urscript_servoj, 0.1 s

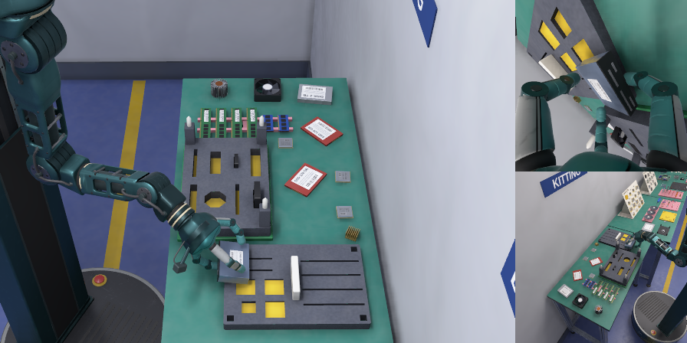R joints -1 -11 112 -21 -38 -122, 491 18 59, 56 26 -79, -72 63 -30, 73, tips 0 -45 152, 39 23 152, -39 22 152. Torso joints 731. Base. Camera 933 -882 1351, -27 65 -71, 92 40 1
servoj([-0.0132, -0.1954, 1.9582, -0.3657, -0.6580, -2.1228])
rq_move(128)
set_thumb([0.000, -0.045, 0.152])
set_index([0.039, 0.023, 0.152])
set_middle([-0.039, 0.022, 0.152])
set_torso([0.731])
set_base([0.000, 0.000, 0.0000])

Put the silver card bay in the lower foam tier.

servoj([-0.0569, -0.1117, 1.9899, -0.3666, -0.8788, -2.1947])
rq_move(129)
set_thumb([0.000, -0.044, 0.153])
set_index([0.038, 0.023, 0.152])
set_middle([-0.039, 0.023, 0.152])
set_base([0.000, 0.000, 0.0003])
